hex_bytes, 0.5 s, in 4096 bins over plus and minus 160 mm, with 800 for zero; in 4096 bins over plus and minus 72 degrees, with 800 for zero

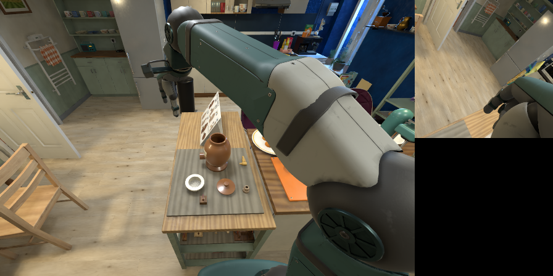R -116 251 450, -3 100 -1, -51 -1 86, 52, tips 15 1 124, 15 93 125, 6 44 74. Base. Camera 1724, 0 65 76, 100 0 0

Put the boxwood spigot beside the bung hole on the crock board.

361875CE37A48999E8BE38018F17F080B71B7EE8008007E8800800800
